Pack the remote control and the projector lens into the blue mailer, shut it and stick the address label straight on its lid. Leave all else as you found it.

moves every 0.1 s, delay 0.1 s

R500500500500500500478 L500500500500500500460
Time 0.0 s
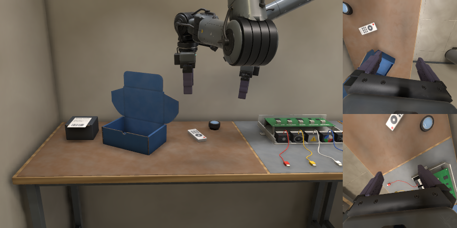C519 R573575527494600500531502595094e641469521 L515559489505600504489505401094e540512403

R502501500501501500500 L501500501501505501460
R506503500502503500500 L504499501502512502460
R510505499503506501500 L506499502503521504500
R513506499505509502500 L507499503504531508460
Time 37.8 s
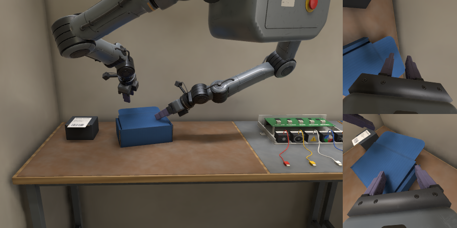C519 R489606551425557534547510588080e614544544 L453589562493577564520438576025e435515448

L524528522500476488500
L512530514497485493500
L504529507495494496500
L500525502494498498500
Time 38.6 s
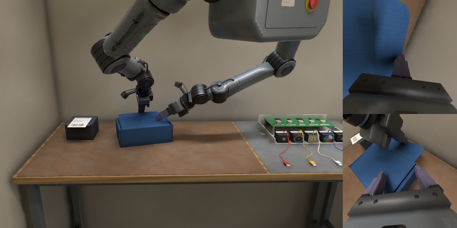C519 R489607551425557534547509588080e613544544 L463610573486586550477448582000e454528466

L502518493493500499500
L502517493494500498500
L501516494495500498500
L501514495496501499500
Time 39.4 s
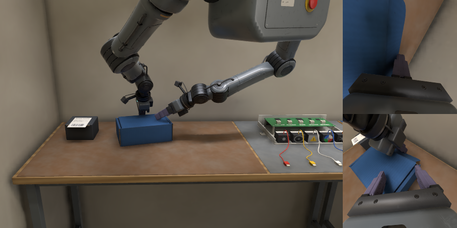C519 R489606551425557534547510588080e614544544 L464618570490592539476460588000e459528472

R500479487495504502500 L498479506503500501500
R501475485503498494500 L497476506503500501500
R502475484513490484500 L498475506
R496481480519484477500 L498473508502500500500
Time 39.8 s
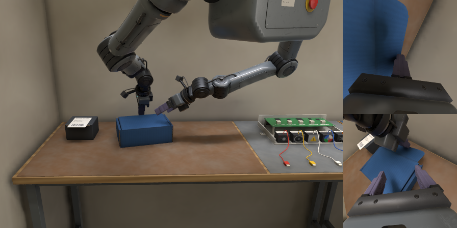C519 R490598546427560534550512586080e615544544 L464610572488590542476456587000e456526471

R490490477522480474500 L497474508
R482498474524477477500 L497477506e495489506
R478505475526475482500e449480516 L498477506499500500500
R476509479526476489500e444470519 L499481506
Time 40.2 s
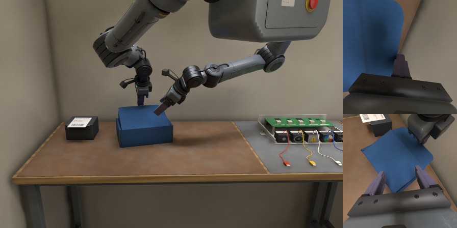C519 R486593536440571537520469593080e601539550 L462599575488589544476455586000e454523472

R476510483525478495500e440463516 L500487504
R480511486521482496500e450471505 L500494502
R484511489515487496500e465485495 L500498500499500500500
R491508492508493497500 L500500500
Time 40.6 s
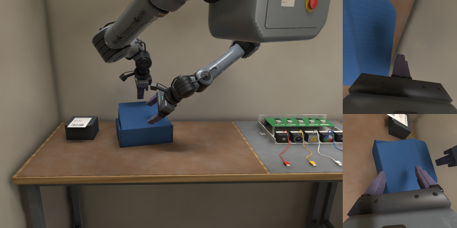C519 R475597528434562542487435575080e577525556 L462593577488590543476455586000e453520474

R497503497
hold
hold
hold
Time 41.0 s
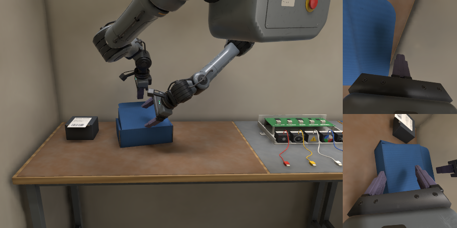C519 R473599526433561543481430569080e572524554 L462593577488590542476456587000e453520475

hold
R500503500500500500514 L500503500499500499500
R500505500 L500505500498500499500
R500507500 L500507500497500499500
R500508501 L500508500496500499500
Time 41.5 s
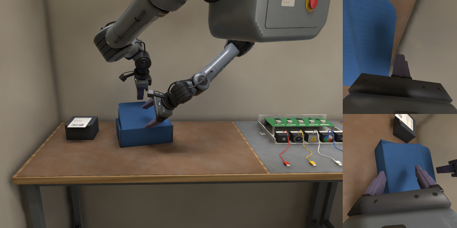C519 R473600526433561543481431569084e572524553 L462594577489591541476458587000e454520475

R500508501501500500500 L499509499496500499500
R499507501 L500508500496500499500
R499505501 L500507499496500499500
R500504503 L500505499
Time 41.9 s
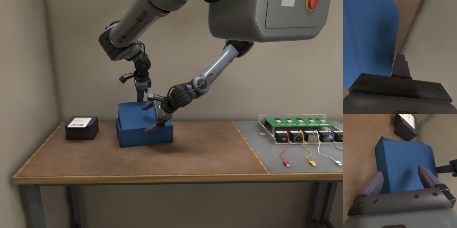C519 R473603527433560543481430569094e571525552 L462598577490593535475463590000e457519479

R500502504 L501503496499500500500
R499501503 L502500492
R499500502 L502490491
L502481490
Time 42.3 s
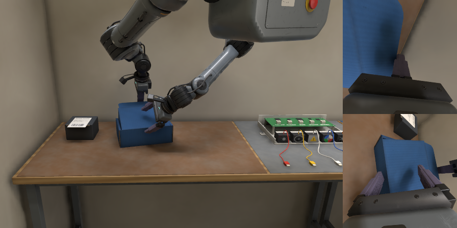C519 R473604528433561543481430569094e571525552 L463599576491594533475465590000e457519479

L502480489502500501500
L502486491506500502500
L501499495510500503500
L500512498512500503500
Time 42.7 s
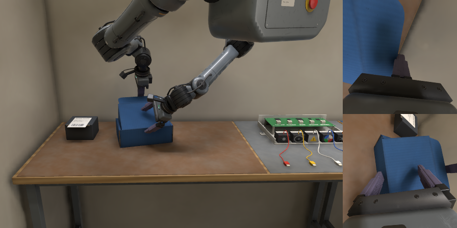C519 R473604528433561543481430569094e571525552 L463591572489592538475461589000e452520473

L501520495505500501500
L502523492495500498500
L503522491489500497500
L504521487486500497500
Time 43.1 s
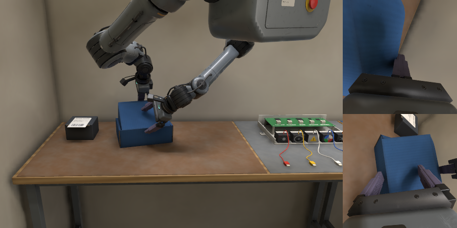C519 R473604528433561542481431569094e571525552 L464597571488589544476454586000e451523468

L505521483484500496500
L505518483484500496500
L505512483487500497500
L505507483491500497500
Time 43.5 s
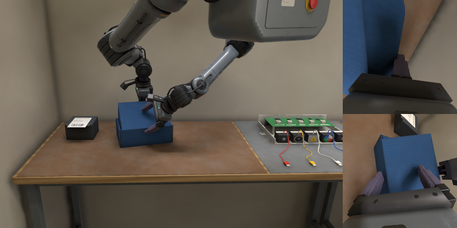C519 R473604528433561543481431569094e571525552 L465605565493597524474475593000e457523476

L504504485495500498500
L503501489497500499500
L502500494
L501501497
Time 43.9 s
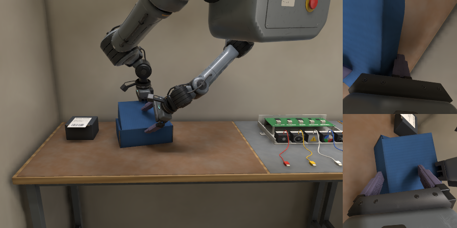C519 R473604528433561543481430569094e571525552 L467607560496599516473483595000e458523477

hold
hold
hold
R499502502497500499500
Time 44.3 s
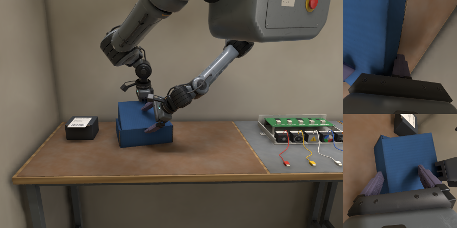C519 R473604528433561543481430569094e571525552 L467607559496599516473484595000e458523477

R498503503494500498500
R498503504492500498500
R498503504490500498500
R499505505488500497500
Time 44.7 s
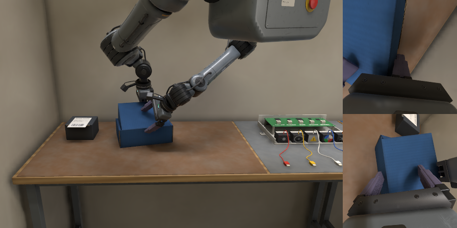C519 R472605528434565538479436574094e574527553 L467607559496599516473484595000e458523477

R499506505487500496500
R498507506486500496500
R498509507484500495500 L500498498
R498511508482500495500 L499491500
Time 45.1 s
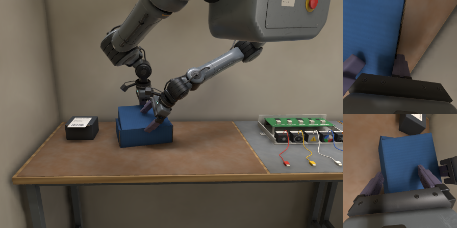C519 R472605529437574526477451584094e581531553 L467607560496599516473484595000e458523477

R498514509481500495500 L496482502
R498514508482500494500e499506494 L486476506503501500500
R499507503485500495500e497504494 L473475512508502500500
R500504501489500497500 L457479508513503500500
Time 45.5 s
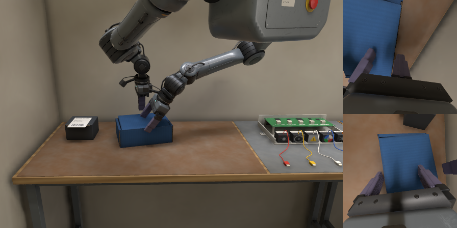C519 R471609532443582507474475593094e583534551 L464601561496598517474482595000e456520477

R500503500493500498500 L448483503518504499500
R500502499496500499500 L444490490522504499500
R500501499 L445494477525505500500
R501494497 L450500466526505501500
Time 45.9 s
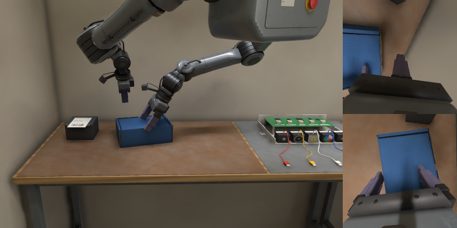C519 R471610532446584497474486596094e582534550 L443593562498591541478459589000e443520459

R502485496 L455503461526504502500
R503481501499499501500 L458507457525504504500
R506483508498500502500 L460509455523504505500
R514486520495500505500 L461512453521503505500
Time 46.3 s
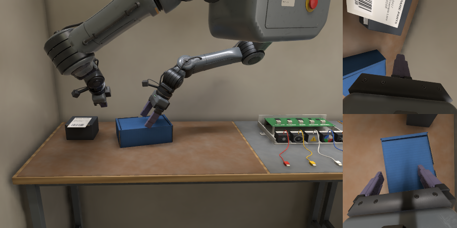C519 R472605531445584496473487596094e584533552 L423594545499570571486429569000e436521425

R521487531492499509500 L463515453520503506500
R525487540490499511500 L466518457517502505500
R524487539489499511500 L469519463514502504500
R518488532492499508500 L476517476510501503500
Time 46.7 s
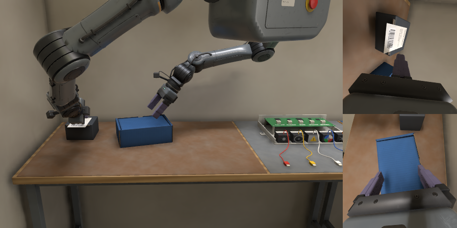C519 R480599544436576487474495596094e598530559 L407600525498547588495412547000e439522409

R512492522496499505500 L485513489506500502500
R505496511 L493507497503500501500
hold
hold
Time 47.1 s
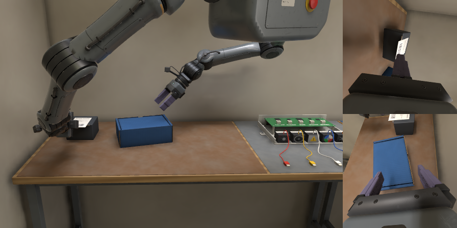C519 R486595554431569480473500596094e606528562 L400606518497537593499407537000e442526411

hold
hold
hold
L499500500500500500534
hold
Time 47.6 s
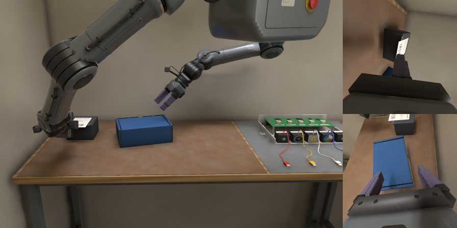C519 R486595554431569480473500596094e606528562 L400606518497537593499407537000e442527411

hold
hold
hold
hold
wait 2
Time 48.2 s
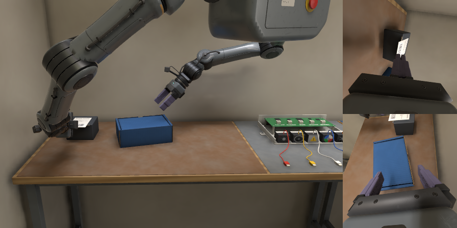C519 R486595554431569480473500596094e606528562 L400606518497537593499407537008e442527411

hold
hold
L500502504
L500504511
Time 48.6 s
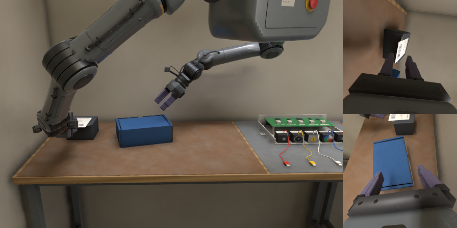C519 R485595554431569480473500596094e606528562 L400606518497537593499407537034e442527411

L500505516
L501505517
L500504516
L500502514
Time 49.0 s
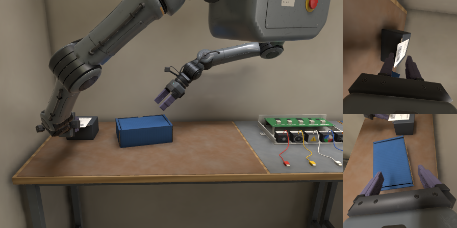C519 R486595554431569481473500596094e606528562 L400608525498537593499407537034e443529417

L500501510
hold
hold
hold
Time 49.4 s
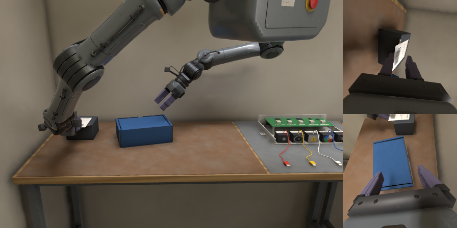C519 R486595554431569480473500596094e606528562 L400608528497537593499407537034e443530421

hold
L500500500500500500466
hold
hold
hold
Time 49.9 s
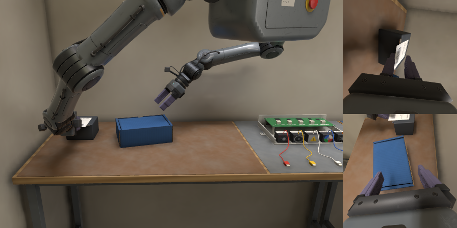C519 R486595554431569480473500596094e606528562 L400608528497537593499407537021e443530421

hold
hold
L500499500
L499494500
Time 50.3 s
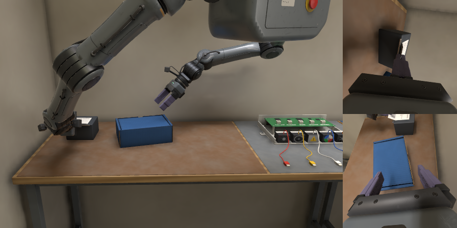C519 R486595554431569480473500596094e606528562 L400608528497537593499407537000e443530421

L499486500
L500476497
L500470494
L502470495
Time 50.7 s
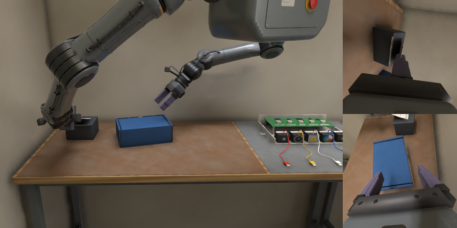C519 R486595554431569480473500596094e606528562 L400601528497537593499407537000e441527417

L507474498
L521481503501499500500
L537489505501497501500e501496484
R501500500 L552495508502496501500
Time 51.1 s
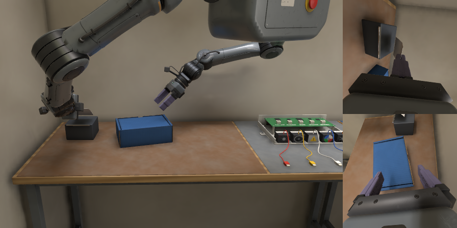C519 R485595554430569480473500596094e606528562 L406591528496537593499407537000e438521408

L560497509503496502500
L565499509502495501500
L565500507501494500500
L564500505500493500500
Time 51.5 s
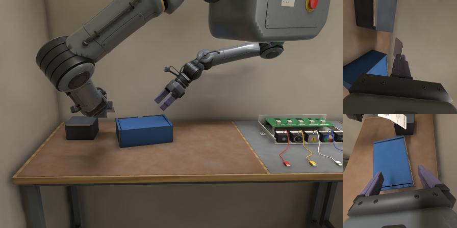C519 R486595554431569480473500596094e606528562 L432590531488535593498406535000e443524402

L564500504499492499500
L562500502499492498500
L557500500498492498500
L545500499499495499500
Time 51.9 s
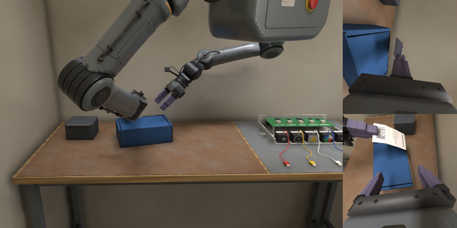C519 R486595554431569480473500596094e606528562 L460590533478536590492407536000e453535402

L530500500500497499500e516513505
L514500500
L504500501
hold
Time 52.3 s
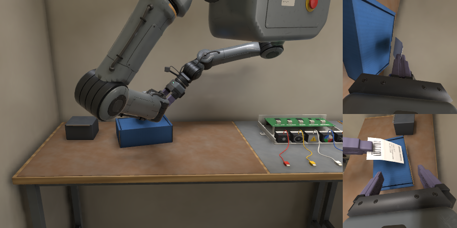C519 R486595554431569480473500596094e606528562 L471589533474537589489407536000e460542404

hold
R500500500500500500460 L500507500
R499500501500500500460 L499514500
R499500501500500500460 L500517500
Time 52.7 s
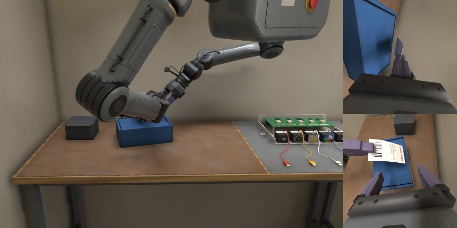C519 R485595554431569480473500596094e606528562 L471592533475537589489407536000e461542404

R498500500500499500500 L500517499
R491503498 L501516497498500500500
R481507496500500500460 L501514495496500499500
R471511493500500500460 L501513495495500499500
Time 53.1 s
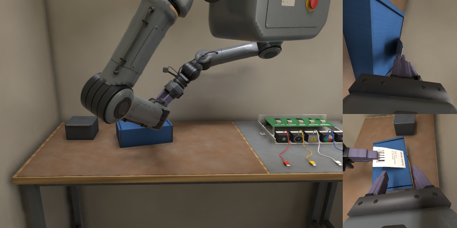C519 R483596554431569480472500596060e604528561 L471599532475539589489408537000e463544405

R466513492500500500460 L500513495495500499500
R470512493500500500460 L501512496494500499500
R479508495501500500464 L501510496494500499500
R489504498 L501505498
